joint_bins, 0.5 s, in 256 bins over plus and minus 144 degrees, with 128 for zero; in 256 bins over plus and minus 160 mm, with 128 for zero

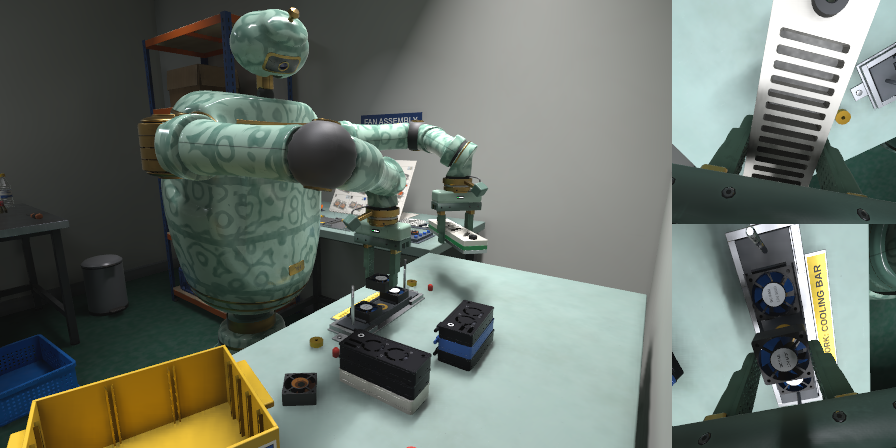R joints 99 7 -103 109 -123 93 -7, 356 31 886, -1 0 -100, -99 14 1, 49. L joints 106 59 -104 116 118 -96 31, 448 274 927, 1 -1 -100, -81 -59 0, 56. Torso joints 288. Base. Camera 671 -682 1179, -50 84 -22, 86 51 -1

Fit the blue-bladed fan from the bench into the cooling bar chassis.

124 127 125 126 125 125 129 83 128 128 128 128 128 128 128 98 128 128 128 128
